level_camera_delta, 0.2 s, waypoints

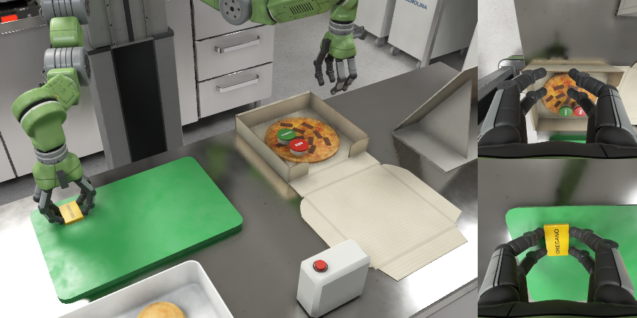R -369 750 747, 0 100 0, 86 0 51, 37, tips 18 -27 146, 18 26 147, -18 27 147, -18 -26 147. L 250 659 1125, 0 100 0, 49 0 -87, 34, tips 18 25 147, 18 -25 147, -18 -26 147, -18 25 147. Base. Camera 780, 0 63 77, 100 0 0

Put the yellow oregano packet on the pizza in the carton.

R500499500500500500484t500506498i500490497m500491497r500511497 L500500500500500500501t500500500i500500500m500500500r500500500 B500500500
